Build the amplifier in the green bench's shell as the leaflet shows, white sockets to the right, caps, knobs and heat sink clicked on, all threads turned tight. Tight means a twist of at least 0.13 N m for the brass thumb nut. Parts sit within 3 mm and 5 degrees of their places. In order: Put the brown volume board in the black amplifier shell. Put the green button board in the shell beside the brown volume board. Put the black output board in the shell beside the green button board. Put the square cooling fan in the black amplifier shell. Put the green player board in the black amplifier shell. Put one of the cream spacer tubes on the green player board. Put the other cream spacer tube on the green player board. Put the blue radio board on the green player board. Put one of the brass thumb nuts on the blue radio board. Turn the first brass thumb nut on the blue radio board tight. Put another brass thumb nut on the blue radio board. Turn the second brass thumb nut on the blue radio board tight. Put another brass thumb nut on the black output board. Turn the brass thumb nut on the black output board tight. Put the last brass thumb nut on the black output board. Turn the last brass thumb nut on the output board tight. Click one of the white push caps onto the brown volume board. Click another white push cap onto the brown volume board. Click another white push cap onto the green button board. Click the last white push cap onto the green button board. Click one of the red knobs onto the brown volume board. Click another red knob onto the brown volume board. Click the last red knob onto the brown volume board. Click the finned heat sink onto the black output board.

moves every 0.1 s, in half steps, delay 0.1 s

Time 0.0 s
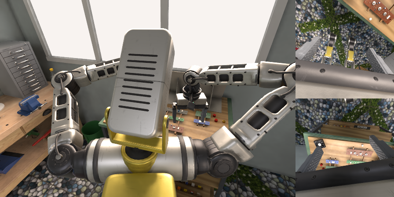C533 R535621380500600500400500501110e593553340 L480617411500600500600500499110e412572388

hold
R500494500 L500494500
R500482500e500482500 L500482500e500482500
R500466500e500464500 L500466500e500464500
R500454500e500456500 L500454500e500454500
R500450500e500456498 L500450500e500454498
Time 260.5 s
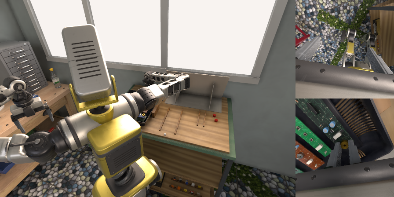C533 R494681509500600500579500562018e543614458 L362625387500600500580500560110e328590327

R500498500500610500500
R500498500500610500500
R500498500500610500500
R500498500500610500500
R500498500500610500500
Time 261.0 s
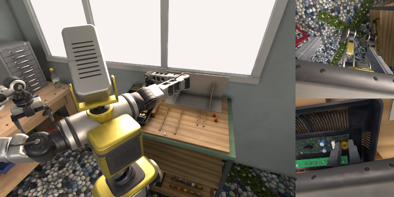C533 R494681509500600500594500465018e543614458 L362625387500600500580500560110e328590327

R500498500500610500500
R500498500500610500500
R500498500500610500500
R500498500500610500500
R500498500500598500500
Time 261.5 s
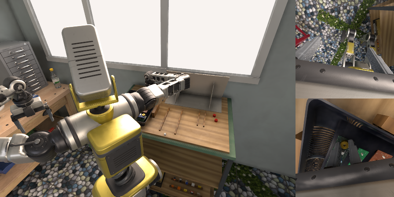C533 R494681509500600500519500402018e543614458 L362625388500600500580500560110e328590327

R500498500500566500500
R500498500500534500500
R500498500500514500500
hold
hold
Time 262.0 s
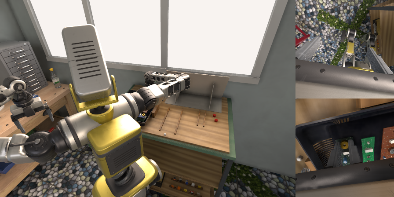C533 R494681509500600500466500406018e543614458 L362625387500600500580500560110e328590327

R500498500500500500510
R500498500500500500509
hold
hold
R500500500500496500500
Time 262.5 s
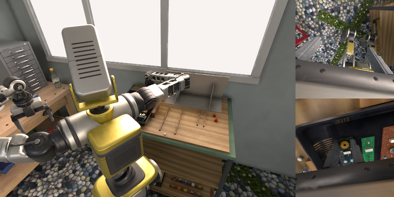C533 R494681509500600500466500406027e543614458 L362625387500600500580500560110e328590327

R500500500500490500500
R500500500500470500500
R500500500500432500500
R500500500500402500500
R500500500500392500500
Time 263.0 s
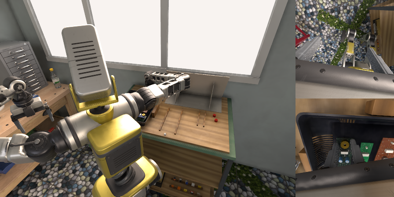C533 R494681509500600500501500400027e543614458 L362625387500600500580500560110e328590327

R500500498500392500500
R500500498500390500500
R500500500500390500500
R500502500500390500500
R500500500500390500500
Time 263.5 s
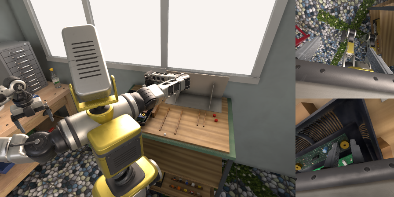C533 R494681509500600499586500449027e543614458 L362625387500600500580500560110e328590327

R500500500500390500500
R500500500502390500500
R500500500502390500500
R500500500500390500500
R500500502500390500500
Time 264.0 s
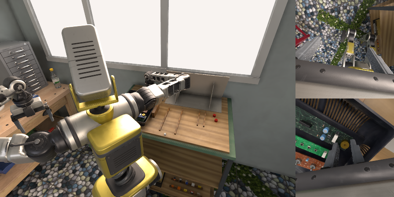C533 R494681509500600500588500547027e543614457 L362625387500600500580500560110e328590327

R500500500500390500500
R500500500500390500500
R500500500500390500500
R500500500500392500500
R500500500500392500500
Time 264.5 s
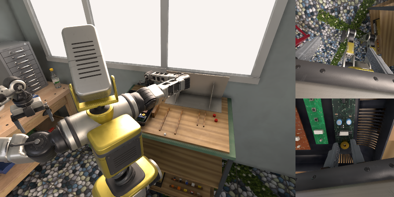C533 R494681509500600500506500600027e543614458 L362625387500600500580500560110e328590327

R500500500500390500500
R500500500500390500500
R500500500500390500500
R500500500500390500500
R500500500500390500500
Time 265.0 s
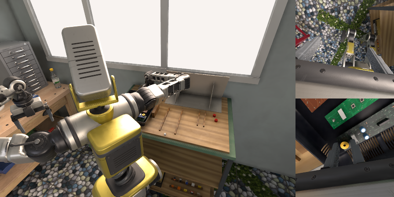C533 R494681509500600500418500557027e543614458 L362625387500600500580500560110e328590327

R500500500500390500500
R500500500500390500500
R500500500500402500500
R500500500500434500500
R500500500500466500486
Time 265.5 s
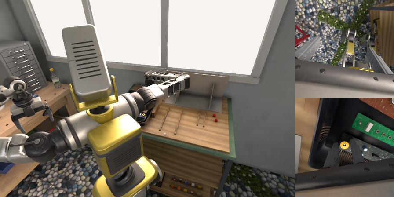C533 R494681509500600500406500467027e543614458 L362625387500600500580500560110e328590327

R500500500500486500500
hold
hold
R500500500500504500500
R500500500500510500500
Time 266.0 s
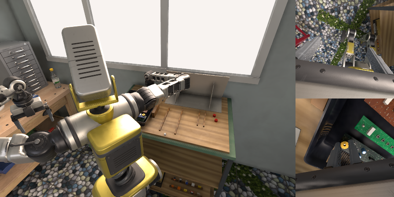C533 R494681509500600500409500458018e543614458 L362625387500600500580500560110e328590327

R500500500500530500500
R500500500500568500500
R500500500500598500500
R500500500500608500500
R500500500500610500500
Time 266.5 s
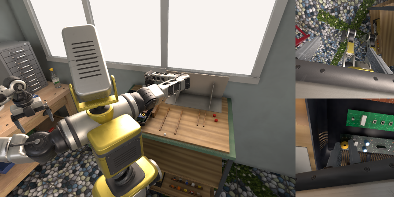C533 R494681509500600500401500512018e543614458 L362625387500600500580500560110e328590327

R500500500500610500500
R500500500500610500500
R500500500500610500500
R500500500500610500500
R500500500500610500500
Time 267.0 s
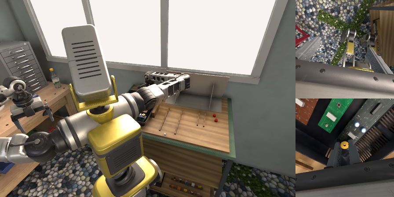C533 R494681509500600500459500591018e543614457 L362625387500600500580500560110e328590327

R500500500500610500500
R500500500500610500500e500494502
R500500500500610500500
R500500500500610500500
R500500500500610500500
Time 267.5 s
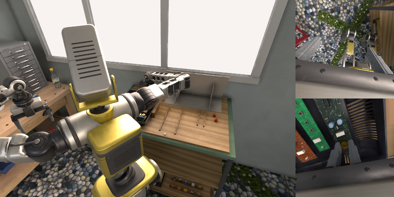C533 R494681509500600500557500582018e542613458 L362625387500600500580500560110e328590327

R500500500500610500500
R500500500500610500500
R500500500500610500500
R500498500500610500500
R500498500500610500500
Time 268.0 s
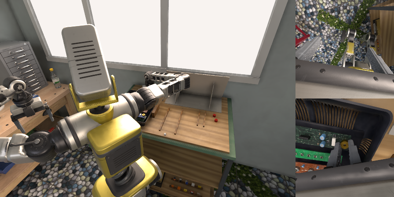C533 R494681509500600500600500495018e542614458 L362625387500600500580500560110e328590327

R500498500500610500500
R500498500500610500500
R500498500500610500500
R500498500500610500500
R500498500500610500500
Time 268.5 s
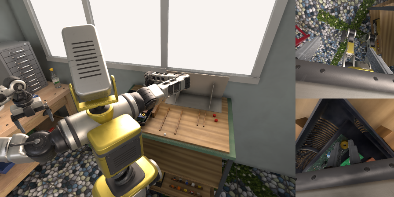C533 R494681509500600500547500412018e543614458 L362625388500600500580500560110e328590327

R500498500500610500500
R500498500500596500500
R500498500500566500500
R500498500500536500500
R500498500500516500500
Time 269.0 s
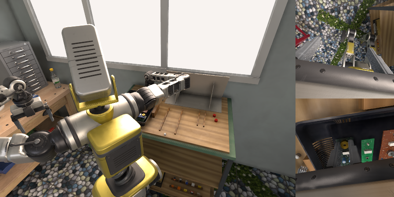C533 R494681509500600500470500405018e543614458 L362625388500600500580500560110e328590327

hold
hold
R500498500500502500510
R500498500500502500509
hold
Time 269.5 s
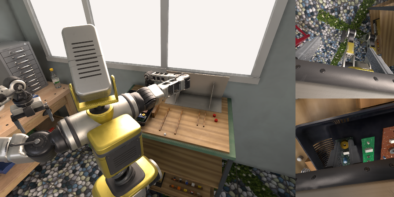C533 R494681509500600500466500406027e543614458 L362625387500600500580500560110e328590327

hold
R500502500500496500500
R500502500500490500500
R500500500500472500500
R500500500500442500500
R500500500500418500500
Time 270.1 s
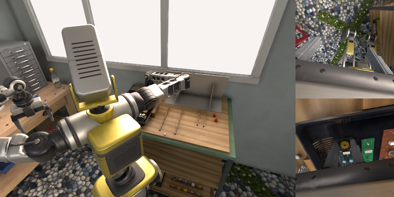C533 R494681509500600500475500403027e543614458 L362625387500600500580500560110e328590327

R500500500500408500500
R500500500500406500500
R500500500500406500500
R500500500500406500500
R500500500500406500500
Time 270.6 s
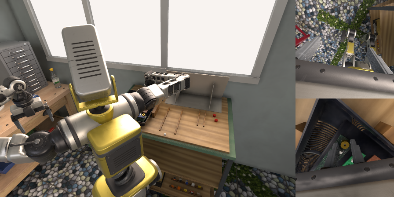C533 R494681509500600500554500416027e542614458 L362625387500600500580500560110e328590327

R500500500500416500500
R500500500500442500500
R500500500500468500486
R500500500502486500500
hold
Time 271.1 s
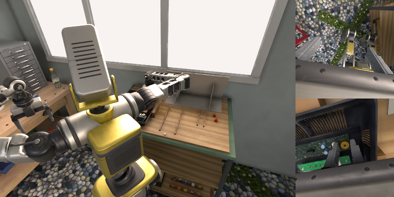C533 R494681509500600499593500464018e542614458 L362625387500600500580500560110e328590327

hold
R500500500500504500500
R500500500500512500500
R500500500500524500500
R500500500500542500500
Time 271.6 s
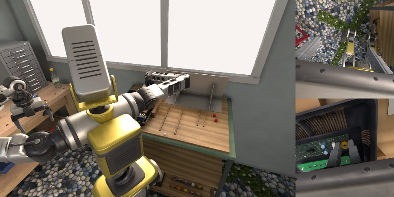C533 R494681509500600500592500462018e543614458 L362625387500600500580500560110e328590327

R500500500500558500500
R500500500500562500500
R500500500500558500500
R500500500500544500500
R500500500500528500500
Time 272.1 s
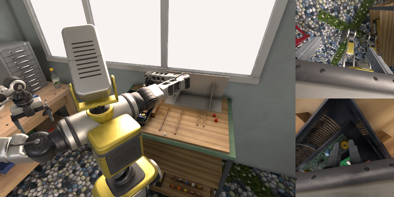C533 R494681509500600500563500422019e543614458 L362625387500600500580500560110e328590327

R500500500500514500500
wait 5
R500502500
hold
hold
R500502500500516500500
R500502500500532500500
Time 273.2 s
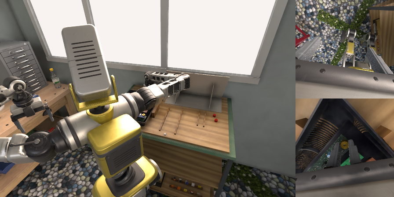C533 R494681509500600500555500417018e542614458 L362625387500600500580500560110e328590327

R500502500500538500500
R500502500500538500500
R500502500500526500500
hold
hold
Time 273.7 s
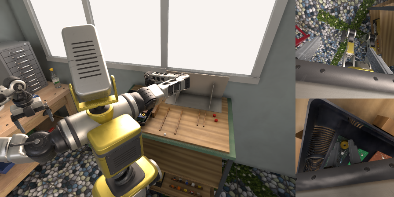C533 R494681509501600500530500405018e542614458 L362625387500600500580500560110e328590327

R500502500500502500510
R500502500500500500509
hold
hold
R500494502
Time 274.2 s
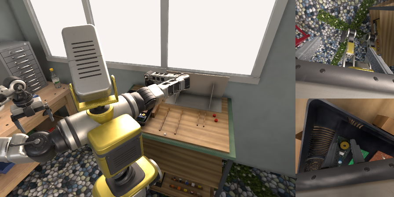C533 R494681509501600500529500404027e542614458 L362625387500600500580500560110e328590327

R500476500
R500456500
R499440504
R496434511501494496505
R489448537504476489500e469538527
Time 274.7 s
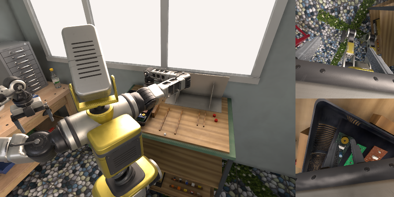C533 R494673509501600500529500404027e543612457 L362625387500600500580500560110e328590327

R484468564509460481500e443558545
R477492581513450474500e428556550
R474510589517444471500e427546544
R473520595523440474500
R475524597527440476500
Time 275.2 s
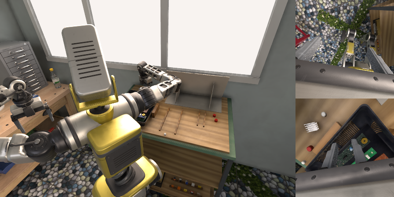C533 R489666526516598512562500421032e529624467 L362625387500600500580500560110e328590327

R475526597528440479500
R475526597532440481500
R475526593533440486500
R476524587532444490500
R481518570526456492500
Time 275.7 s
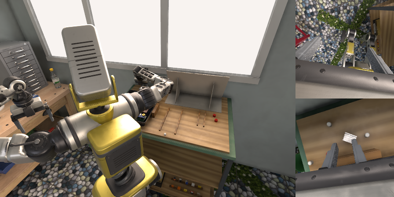C533 R482673552517587546594500465032e520628471 L362625387500600500580500560110e328590327

R487514549519468495500
R493508525511482498500
hold
hold
hold
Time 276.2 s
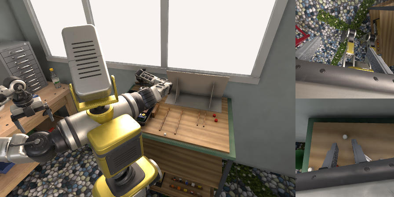C533 R479675563507579561599499489032e518630471 L362625387500600500580500560110e328590327

R502514513502500502500
R504528523
R505536527
R505534529
R504532525
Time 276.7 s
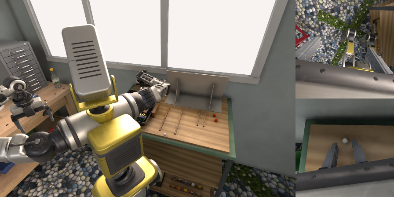C533 R480681567506579561599500489032e515632472 L362625387500600500580500560110e328590327

R502526521
R502516513
hold
hold
hold
R500500500500500500468
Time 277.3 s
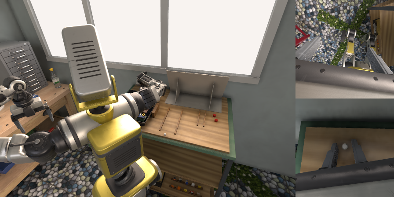C533 R481686571506579561599500489032e509634473 L362625387500600500580500560110e328590327

hold
hold
hold
R498496498
R499482486
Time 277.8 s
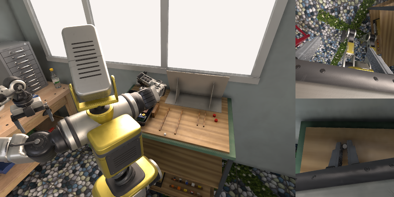C533 R481686571506579561599500489012e509634473 L362625387500600500580500560110e328590327

R499466471
R496452463
R494446456500498500500
R487448447498494500500
R481456438498490500500
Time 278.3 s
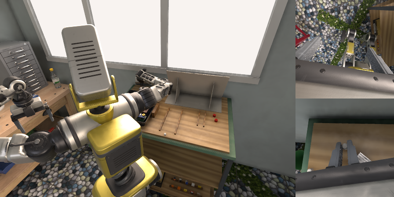C533 R480675562506578562600500490012e519630471 L362625387500600500580500560110e328590327

R470466428500484500500
R463476420500476500500
R457488413498470500500
R449496410498468500500
R445500407498466500500
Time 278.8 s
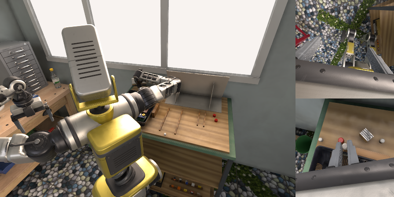C533 R470668541494578562599499510012e531624466 L362625387500600500580500560110e328590327

R445500407498464502500
R445502407498464502500
R445502407500464500500
R445502407500464500500
R447504409498464500500
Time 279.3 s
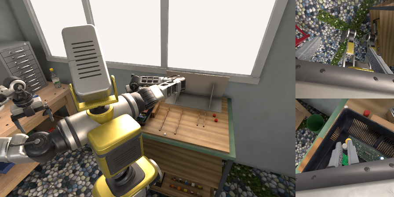C533 R456668516475578557591499542012e537620462 L362625387500600500580500560110e328590327

R448512414498466500500
R455522423500470502500
R472532450500480502500
R489538480
R498528498
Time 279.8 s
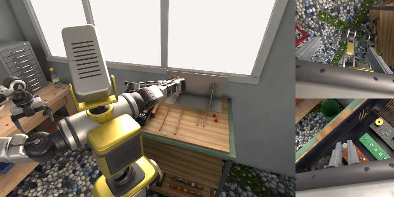C533 R445673498461579548578500563012e538621461 L362625387500600500580500560110e328590327

hold
hold
hold
R500502500
R500508502
R500514502
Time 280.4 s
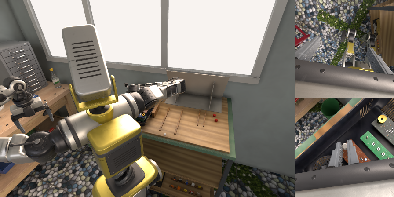C533 R445676498461579548578500563012e537623461 L362625387500600500580500560110e328590327

R500518500
R500520498
R500518500e495500503
R500512500
hold
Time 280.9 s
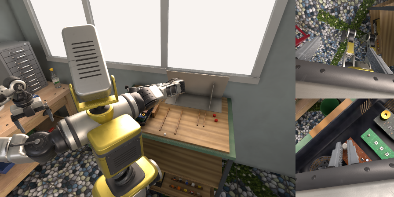C533 R445681498461579548578500563012e537624461 L362625387500600500580500560110e328590327

hold
hold
R500506500
R500514500
hold
hold
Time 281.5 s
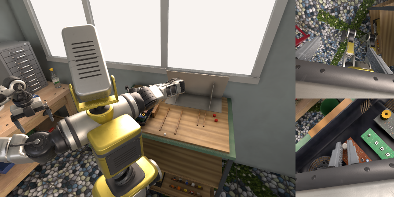C533 R445681498461578549578500563012e536624461 L362625387500600500580500560110e328590327

R500506500
R500502500
hold
hold
R500500500500500498510
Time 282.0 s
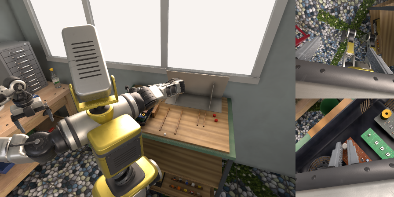C533 R445681498461579548578500563012e536624461 L362625387500600500580500560110e328590327

R500500500500500498508
R500500500
hold
R500488500
R500466500
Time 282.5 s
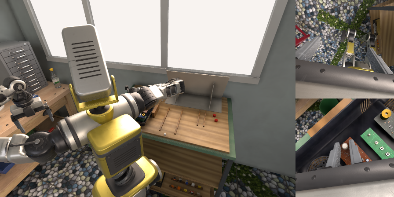C533 R445681498462579548578499563020e536625461 L362625387500600500580500560110e328590327

R507448507498498500511
R521442518494496497500
R540452536490494490500
R558470551484492485500
R570486563480490484500
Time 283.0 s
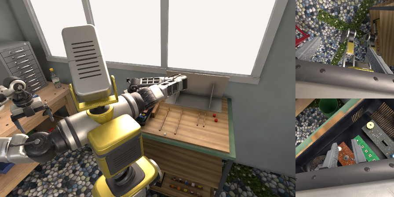C533 R451669503464583542576499565031e539617460 L362625387500600500580500560110e328590327

R577494569479490482500
R581498571479490480500
R579500569481488478500
R581502569481488478500
R581502571481490478500
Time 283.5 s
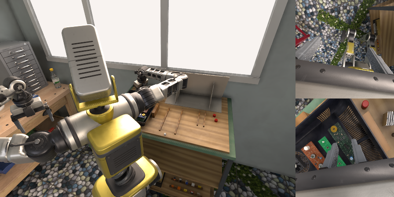C533 R473668522477595523569500573031e540615461 L362625387500600500580500560110e328590327

R581502571481490478500
R581502571482488476500
R577508569484488477500
R570520561486490477500
R557530547489494482500
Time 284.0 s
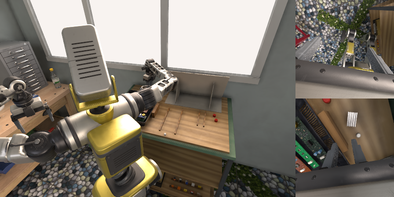C533 R494669540493600504561501579031e525621470 L362625387500600500580500560110e328590327

R530538526496496489500
R510538510
R504524503
hold
hold
